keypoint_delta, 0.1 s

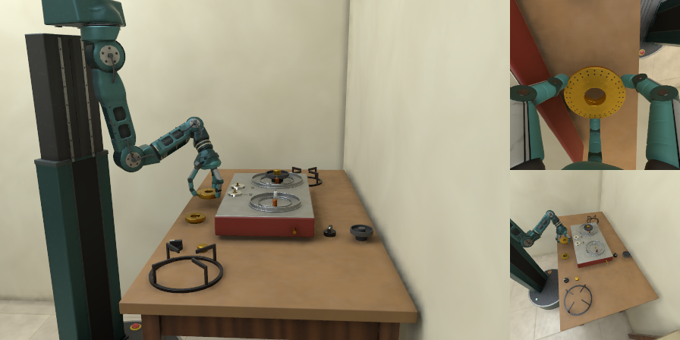R -177 472 1561, 0 100 0, -70 0 71, 85, tips 0 -52 152, 44 25 153, -43 25 152. Base. Camera 527, 0 24 97, 100 1 0

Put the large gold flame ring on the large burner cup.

R519458504492500514507500487t500517497i478487495m522488495 B500500500
